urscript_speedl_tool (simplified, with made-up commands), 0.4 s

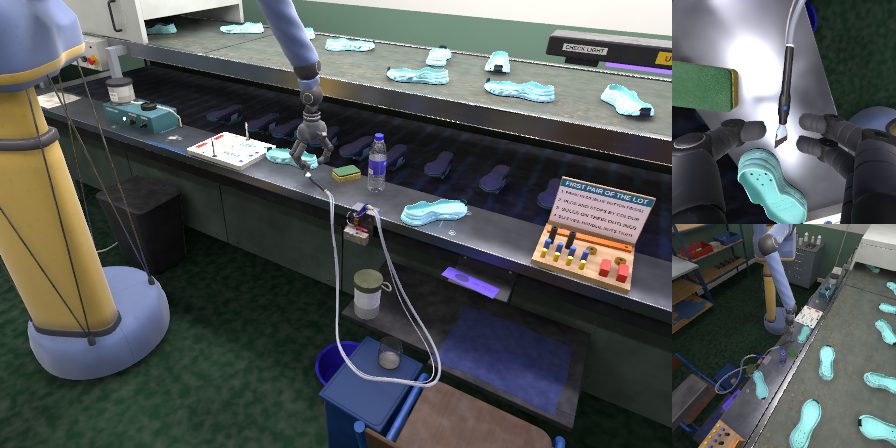R -81 743 1524, -1 100 1, -86 0 -52, 37, tips 0 -33 161, 15 26 160, -15 26 160. Base. Camera 1562, 0 55 83, 100 -1 0

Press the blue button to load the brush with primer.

speedl(in_tool([0.031, 0.002, 0.021, -0.01, 0.01, 0.09]), a=5)
rq_move(201)
set_thumb([0.000, 0.000, 0.000])
set_index([0.000, 0.000, 0.000])
set_middle([0.000, 0.000, 0.000])
set_base([0.000, 0.000, 0.000])
